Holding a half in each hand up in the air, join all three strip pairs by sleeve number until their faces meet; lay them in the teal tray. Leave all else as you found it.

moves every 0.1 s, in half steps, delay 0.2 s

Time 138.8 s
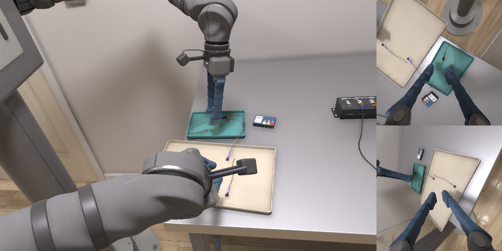C537 R494618355519571568528563427016e404558282 L500622413484597481480515597032e459538488

R504514501 L507498433488460521500
R506514501 L507500433488460521500
R506514501500498500500 L510498435488458521500
R506514501 L510500435488458521500
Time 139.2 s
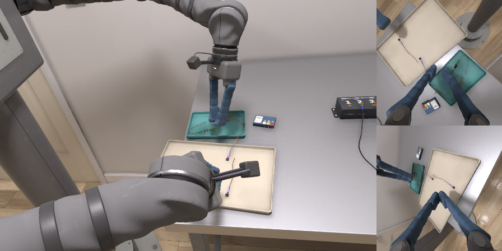C537 R495620355518571568529563428000e405559283 L501622402478593471457517589016e459542481

R506516501500496500500 L510498435486458521500
R506516501 L509500433486460521500
R508516500 L509498433486460521500
R509516502500498500500 L512500435488460521500
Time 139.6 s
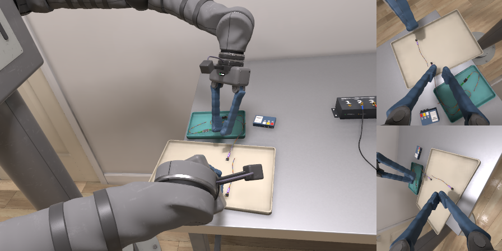C537 R496622355517571569530563428000e407560284 L503622391475588459435516574016e459547474

R509516502 L510498435488460521500
R506516501500496498500 L512500435488460521500
R506514501 L510500435488458521500
R504512501 L510508437488458521500
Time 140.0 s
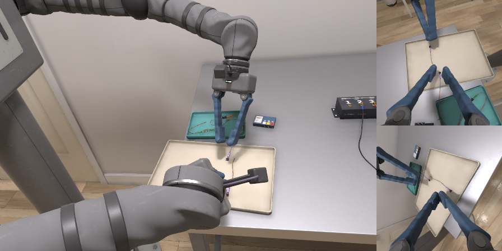C537 R497625355516570569531563429000e409561286 L505622380475581447418512557016e458552468

R504510501500498500500 L506520440488460521500
R504510501 L503540453489464518500
R504510499 L497552464491472514500
L498544480494480509500
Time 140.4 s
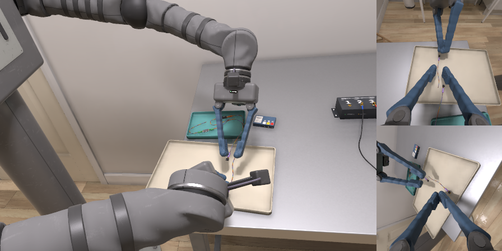C537 R498627355515570569533563429000e410562288 L506624369479574435406503533016e456558462

R502504500
L500508498498496500500
L500502500
hold
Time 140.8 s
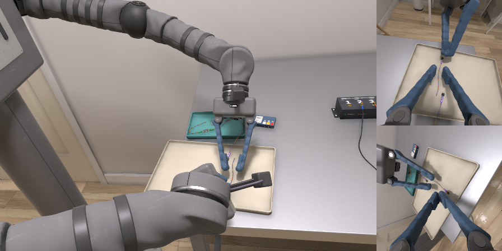C537 R498628355515570569533563429000e410563288 L506630366482571432403499525016e454563461

hold
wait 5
R512508500 L500506500
R524516497 L500510502500498500500
R525524501 L500516502
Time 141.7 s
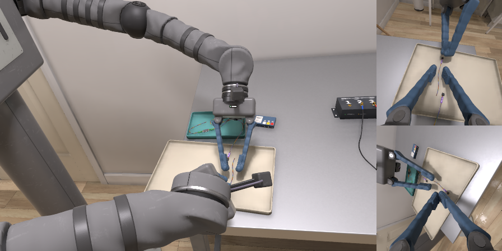C537 R499628355515570569533563429000e410563289 L506630366482571432403500525016e454563462

R519526504 L500516502
R509522504
R505516503498500500500 L500506500
R500510502
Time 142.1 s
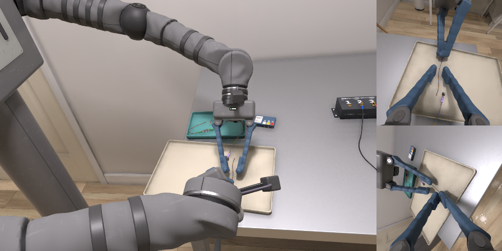C537 R502632356515570570533563429000e413564292 L506632367483571432403500524016e454564462

R500508502 L500502498
hold
hold
hold
